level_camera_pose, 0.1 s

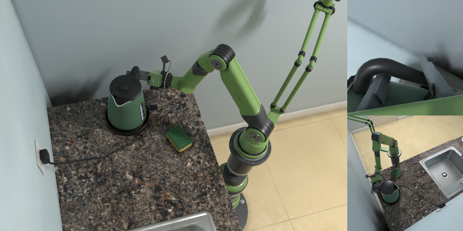R -83 1233 903, -96 10 27, 26 69 67, 58. Camera 1377, 6 86 50, 100 -7 0
R479808476404510527526569567058

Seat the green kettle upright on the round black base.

R479809476404510527525572564052
